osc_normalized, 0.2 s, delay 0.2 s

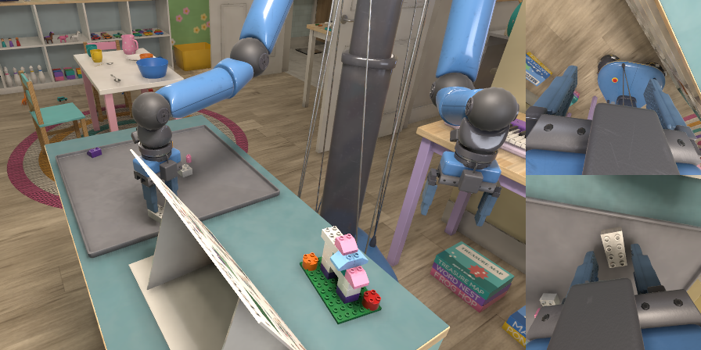R 569 -392 863, 0 0 -100, 93 -36 0, 47. L 491 228 935, 0 0 -100, 0 -100 0, 94. Base. Camera 1198 21 1394, -82 -23 -53, -29 96 4

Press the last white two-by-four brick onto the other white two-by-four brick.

[0.002, -0.007, -0.125, 0.000, 0.000, 0.000, -0.01, 0.000, 0.000, 0.000, 0.000, 0.000, 0.000, -1.00, 0.000, 0.000, 0.000]
